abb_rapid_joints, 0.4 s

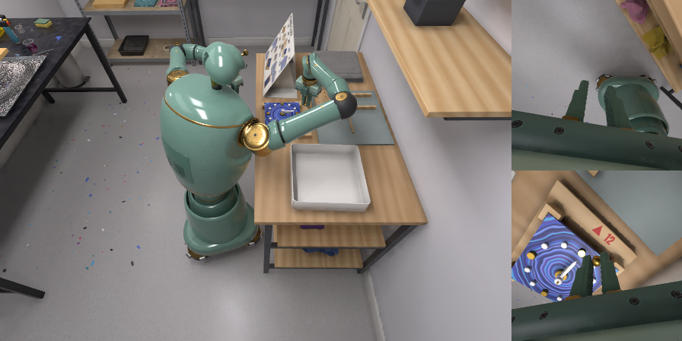R joints 134 38 -108 105 -102 101 23, 519 -170 935, 1 -1 -100, 14 -99 1, 12. L joints 97 61 -85 126 120 -110 -92, 444 251 812, -1 0 -100, -21 -98 0, 25. Torso joints 176. Base. Camera -363 -697 1797, 41 41 -82, 69 -72 -2
T_ROB_R: MoveAbsJ [133.6,38.0,-108.0,105.4,-102.1,101.1,23.4], vmax, fine, tool0;
T_ROB_R: g_MoveTo 12.1;
T_ROB_L: MoveAbsJ [97.0,60.6,-85.4,125.8,120.0,-109.6,-91.6], vmax, fine, tool0;
T_ROB_L: g_MoveTo 24.8;
Set_torso [176.0];
Set_base [0.0,0.0,0.0];

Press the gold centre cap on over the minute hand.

T_ROB_R: MoveAbsJ [132.0,31.2,-103.1,112.9,-100.5,98.8,25.9], vmax, fine, tool0;
T_ROB_R: g_MoveTo 0.0;
